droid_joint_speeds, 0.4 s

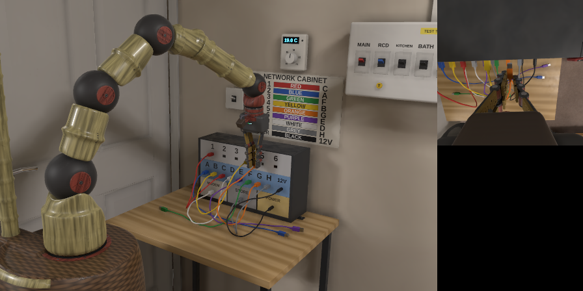R joints 20 21 19 79 3 56 -17, 666 -213 219, 10 1 -99, -8 -100 -2, 13. Torso joints 177. Camera -710 -880 678, 83 49 -25, 51 -86 1

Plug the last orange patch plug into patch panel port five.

[-0.01, 0.20, -0.09, -0.21, -0.02, 0.36, 0.03, 1.00, 0.000]
